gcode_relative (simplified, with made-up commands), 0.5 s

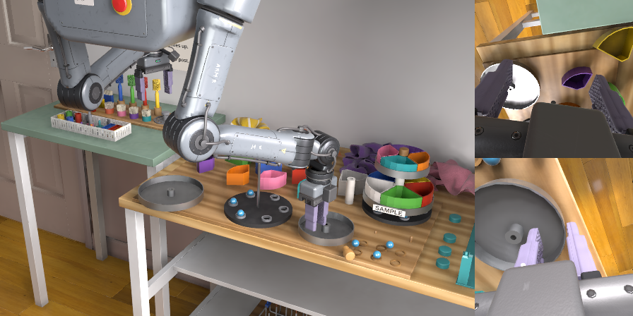R 239 -366 68, 0 0 -100, -96 27 0, 31. L 439 266 257, 0 0 -100, 95 -32 0, 94. Base. Camera -1008 -799 830, 81 43 -41, 47 -88 1

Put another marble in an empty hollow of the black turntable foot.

T1 G91 G1 X-0.3 Y-117.1 Z-0.4 A-0.2 B0.1 C-0.4 S31.3
